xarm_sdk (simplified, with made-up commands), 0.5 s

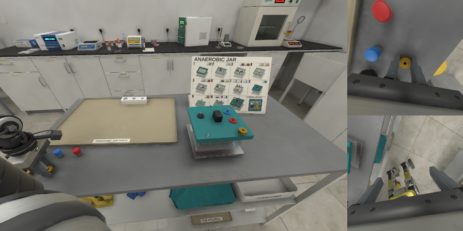R 330 -249 360, 0 0 -100, -29 -96 0, 110. L 105 547 16, 0 0 -100, -70 -72 0, 26. Base. Camera 114 43 451, 68 39 -62, 50 -86 0
right.set_servo_cartesian([330.3, -249.4, 359.8, -180.0, -0.1, -17.0])
right.set_gripper_position(850)
left.set_servo_cartesian([104.7, 546.7, 16.5, -179.9, -0.1, -44.1])
left.set_gripper_position(198)
base.move(0.0, 0.0, 0.0)

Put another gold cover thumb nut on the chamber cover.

right.set_servo_cartesian([330.3, -249.4, 359.9, -180.0, -0.1, -17.0])
left.set_servo_cartesian([121.2, 534.9, 45.9, -179.9, -0.1, -40.1])
left.set_gripper_position(151)
